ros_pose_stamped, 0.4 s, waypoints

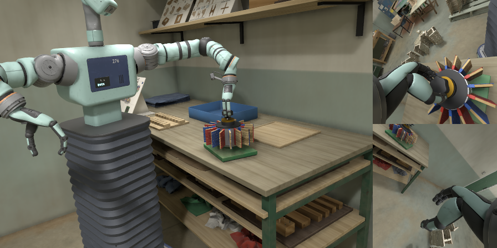R 439 -420 1068, 0 1 -100, 71 70 0, 52, tips 13 7 105, 17 72 105, 4 72 105. L 440 312 999, -13 22 -97, -50 83 25, 37, tips 13 -14 104, 18 -65 105, 3 -63 105. Base. Camera 1140 -656 1286, -67 69 -27, 73 68 -8
right_pose: {position: {x: 0.4393, y: -0.4200, z: 1.0683}, orientation: {x: -0.386, y: -0.923, z: -0.002, w: 0.001}}
right_gripper: {position: 0.0523}
right_thumb: {thumb_x: 0.0127, thumb_y: 0.0070, thumb_z: 0.1047}
right_index: {index_x: 0.0174, index_y: 0.0722, index_z: 0.1053}
right_middle: {middle_x: 0.0038, middle_y: 0.0717, middle_z: 0.1052}
left_pose: {position: {x: 0.4405, y: 0.3121, z: 0.9993}, orientation: {x: 0.263, y: -0.956, z: -0.124, w: 0.033}}
left_gripper: {position: 0.0375}
left_thumb: {thumb_x: 0.0129, thumb_y: -0.0139, thumb_z: 0.1044}
left_index: {index_x: 0.0181, index_y: -0.0646, index_z: 0.1053}
left_middle: {middle_x: 0.0028, middle_y: -0.0635, middle_z: 0.1050}
base: {forward: 0.0000, left: 0.0000, turn_left: 0.000}

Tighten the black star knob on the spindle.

right_pose: {position: {x: 0.4393, y: -0.4198, z: 1.0685}, orientation: {x: -0.386, y: -0.923, z: -0.003, w: 0.001}}
right_gripper: {position: 0.0527}
right_thumb: {thumb_x: 0.0128, thumb_y: 0.0067, thumb_z: 0.1047}
right_index: {index_x: 0.0174, index_y: 0.0725, index_z: 0.1053}
left_pose: {position: {x: 0.4387, y: 0.3124, z: 0.9990}, orientation: {x: -0.140, y: -0.982, z: -0.127, w: -0.022}}
left_gripper: {position: 0.0227}
left_thumb: {thumb_x: 0.0135, thumb_y: -0.0325, thumb_z: 0.1006}
left_index: {index_x: 0.0170, index_y: -0.0488, index_z: 0.1024}
left_middle: {middle_x: 0.0040, middle_y: -0.0555, middle_z: 0.1031}
base: {forward: -0.0001, left: 0.0000, turn_left: 0.000}
